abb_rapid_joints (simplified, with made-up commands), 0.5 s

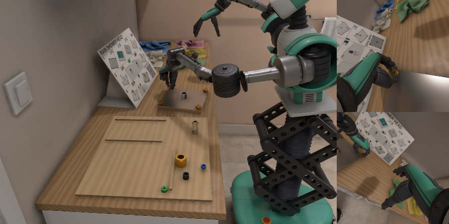R joints 75 99 -35 131 -88 81 -143, 400 -328 239, 0 0 -100, 100 0 0, 96, tips 15 -12 123, 21 106 124, 4 106 125, -13 107 122, -28 104 102. L joints 89 10 -81 70 80 -56 -5, 573 -124 37, 0 0 -100, -45 89 0, 16, tips 16 -32 123, 24 -64 125, 6 -63 125, -10 -40 60, -21 -40 54. Torso joints 210. Base. Camera 446 1185 625, 10 -87 -49, -100 -10 -3
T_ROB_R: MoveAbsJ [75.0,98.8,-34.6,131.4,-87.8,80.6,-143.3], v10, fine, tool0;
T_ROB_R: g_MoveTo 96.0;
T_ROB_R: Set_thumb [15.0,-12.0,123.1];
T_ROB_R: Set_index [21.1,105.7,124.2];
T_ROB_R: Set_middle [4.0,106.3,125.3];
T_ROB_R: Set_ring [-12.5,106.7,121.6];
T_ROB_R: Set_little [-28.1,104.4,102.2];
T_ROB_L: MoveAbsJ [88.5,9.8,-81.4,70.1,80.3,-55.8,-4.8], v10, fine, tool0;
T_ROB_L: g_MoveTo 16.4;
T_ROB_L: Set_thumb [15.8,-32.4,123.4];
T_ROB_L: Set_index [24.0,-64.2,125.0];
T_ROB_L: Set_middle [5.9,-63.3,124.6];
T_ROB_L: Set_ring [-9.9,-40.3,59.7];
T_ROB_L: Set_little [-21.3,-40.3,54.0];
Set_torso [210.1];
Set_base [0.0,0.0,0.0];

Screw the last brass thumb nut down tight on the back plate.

T_ROB_R: MoveAbsJ [75.1,98.8,-34.5,131.3,-87.7,80.7,-143.4], v10, fine, tool0;
T_ROB_L: MoveAbsJ [89.4,9.7,-82.3,69.5,82.0,-55.3,-5.4], v10, fine, tool0;
T_ROB_L: g_MoveTo 21.6;
T_ROB_L: Set_thumb [16.3,-29.9,123.7];
T_ROB_L: Set_index [24.4,-67.2,124.9];
T_ROB_L: Set_middle [5.6,-65.9,124.6];
T_ROB_L: Set_ring [-10.0,-40.5,61.3];
T_ROB_L: Set_little [-21.0,-40.6,55.5];
